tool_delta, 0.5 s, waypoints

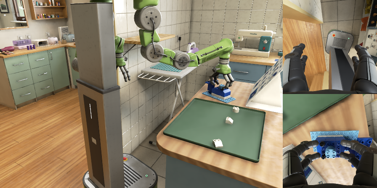R 495 469 1261, 0 100 0, -56 0 83, 52, tips 19 -34 134, 18 34 133, -18 34 133, -18 -33 133. L -163 471 1478, 0 100 0, 80 0 -59, 126, tips 18 74 147, 18 -74 147, -18 -74 147, -18 74 147. Base. Camera 549, 0 38 93, 100 1 0

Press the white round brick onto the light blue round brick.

R523467480500500526466t500515495i500484494m500484494r500516494 L500501500500501501500 B500500500
